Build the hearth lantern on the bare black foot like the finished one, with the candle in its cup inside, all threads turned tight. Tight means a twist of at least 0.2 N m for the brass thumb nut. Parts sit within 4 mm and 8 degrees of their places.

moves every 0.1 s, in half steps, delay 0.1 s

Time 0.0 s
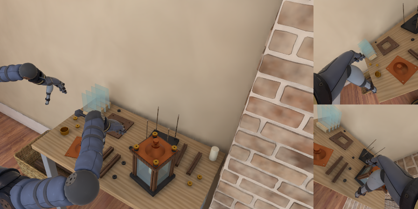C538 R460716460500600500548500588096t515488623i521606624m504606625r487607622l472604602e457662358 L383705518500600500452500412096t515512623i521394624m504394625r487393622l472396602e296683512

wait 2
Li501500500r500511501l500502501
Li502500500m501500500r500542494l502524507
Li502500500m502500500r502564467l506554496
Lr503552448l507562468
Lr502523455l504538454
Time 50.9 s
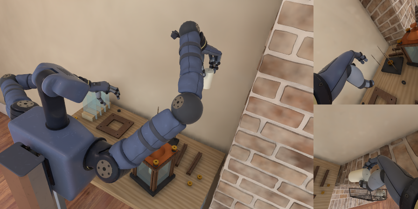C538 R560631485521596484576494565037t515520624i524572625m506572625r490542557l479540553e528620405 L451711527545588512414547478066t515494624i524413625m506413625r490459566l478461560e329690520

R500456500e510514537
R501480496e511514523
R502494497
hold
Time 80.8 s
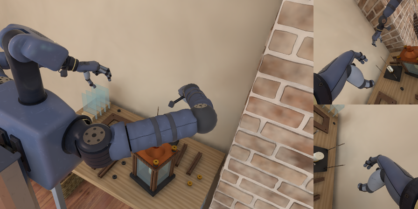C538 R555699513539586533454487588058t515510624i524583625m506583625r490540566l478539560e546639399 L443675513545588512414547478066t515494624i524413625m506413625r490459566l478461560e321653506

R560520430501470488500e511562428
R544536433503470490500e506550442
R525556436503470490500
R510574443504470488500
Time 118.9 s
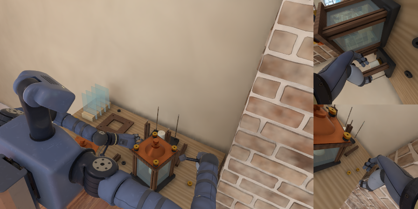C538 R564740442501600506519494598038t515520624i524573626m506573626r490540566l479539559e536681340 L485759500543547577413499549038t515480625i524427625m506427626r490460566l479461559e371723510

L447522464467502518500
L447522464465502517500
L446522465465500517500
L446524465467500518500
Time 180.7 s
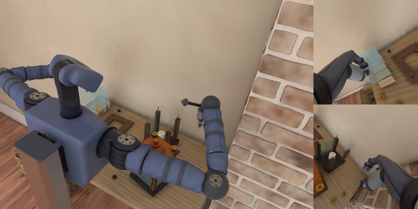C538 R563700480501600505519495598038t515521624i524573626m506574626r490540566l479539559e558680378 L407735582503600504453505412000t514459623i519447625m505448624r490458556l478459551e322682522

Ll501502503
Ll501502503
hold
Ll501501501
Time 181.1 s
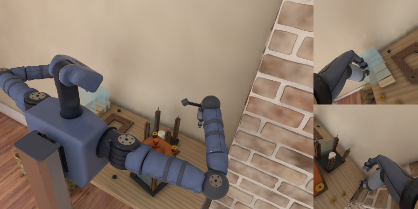C538 R563700480501600505519495598038t515521624i524573626m506574626r490540566l479539559e558680378 L407736582503600504453505412000t514459623i519447625m505448624r490457556l479461553e322682522

hold
hold
hold
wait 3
L508494493
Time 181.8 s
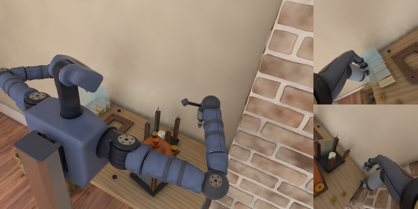C538 R563700480501600505519495598038t515521624i524573626m506574626r490540566l479539559e558680378 L407736582503600504453505412000t514459623i519447625m505448624r490457556l479462554e322682522

L521488485
L542478474501502498500
L559468461
L574462450501502498500e537492537
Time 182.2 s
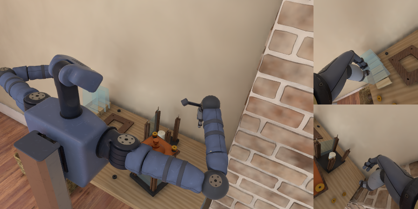C538 R563700480501600505519495598038t515521624i524573626m506574626r490540566l479539559e558680378 L413732578503600504452505412000t514459623i519447625m505448624r490457556l479462554e324683523

L585458446e547488547
L586456444501502498500e560488550
L586456444e569490551
L587456443e581482552
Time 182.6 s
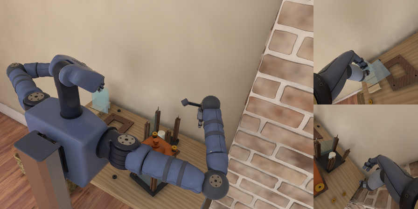C538 R563700480501600505519495598038t515521624i524573626m506574626r490540566l479539559e558680378 L431723566504600505451507413000t514459623i519447625m505448624r490457556l479462554e334681532

L587456443501502498500
L586454444
L584456443501502498500
L586456441e601470532
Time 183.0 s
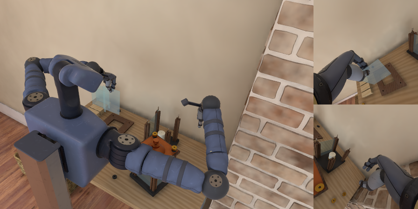C538 R563700480501600505519495598038t515521624i524573626m506574626r490540566l479539559e558680379 L450714554505600506451508413000t514459623i519447625m505448624r490457556l479462554e353677543

L587456443501502498500e605462523
L586456444
L584456443501502498500
L584454443
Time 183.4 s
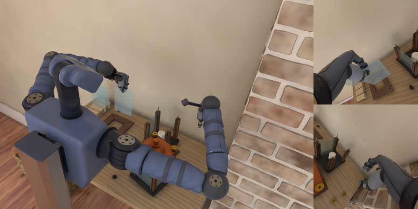C538 R563700480501600505519495598038t515521624i524573626m506574626r490540566l479539559e558680379 L469704542506600507450509414000t514459623i519447625m505448624r490457556l479462554e376670548

L584456443501502498500
L586456444e603460479
L586456444501502498500e599458471
L584454443e595464466
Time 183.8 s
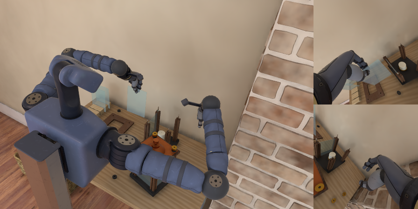C538 R563700480501600505519495598038t515521624i524573626m506574626r490540566l479539559e558680379 L490694528507599508449510415000t514459623i519447625m505448624r490457556l479462554e405660544

L584456443500502497500e590468459
L583458445501502496500
L579462447502502497500
L566482454
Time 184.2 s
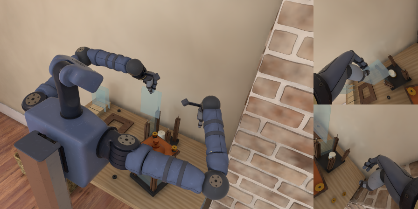C538 R563700480501600505519495598038t515521624i524573626m506574626r490540566l479539559e558680379 L507686517509599508448511415000t514459623i519447625m505448624r490457556l479462554e420655537

L551506465e543484465
L530534480e517478477
L512552494e501478488
L501558498e496498502
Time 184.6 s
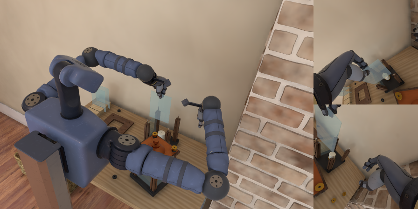C538 R564700480501600505519495598038t515521624i524573626m506574626r490540566l479539559e558680379 L517689510509599509448512416000t514459623i519447625m505448624r490457556l479462554e430651529

L497550500
L499536502
L500522500
L498512499
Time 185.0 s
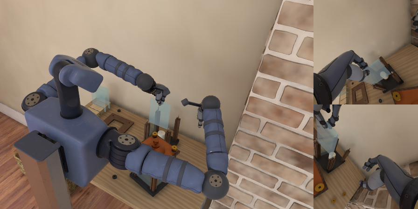C538 R563700480501600505519495598038t515521624i524573626m506574626r490540566l479539559e558680379 L517700510509599508448512416000t514459623i519447625m505448624r490457556l479462554e431653529

L498504499
hold
hold
hold
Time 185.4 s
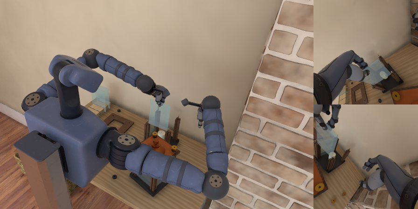C538 R563700480501600505519495598038t515521624i524573626m506574626r490540566l479539559e558680379 L516700510509599508448512416000t514459623i519447625m505448624r490457556l479462554e431653529

L500500500
hold
hold
hold
